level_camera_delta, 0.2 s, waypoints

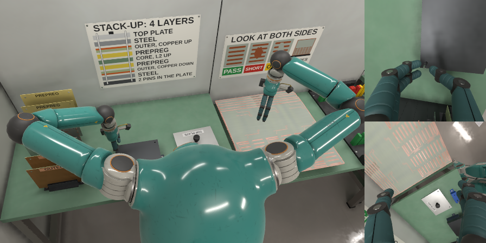R 373 843 842, -1 100 1, -30 1 -95, 126, tips 0 -75 146, 12 74 147, -12 74 147. L -266 1034 766, 2 99 14, 22 13 -97, 15, tips 0 17 145, 12 -16 147, -12 -15 146. Base. Camera 1115, 2 75 66, 100 -3 0

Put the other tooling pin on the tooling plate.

R500500500i500500500m500500500 L513482497500500500501t500500500i500500500m500500500
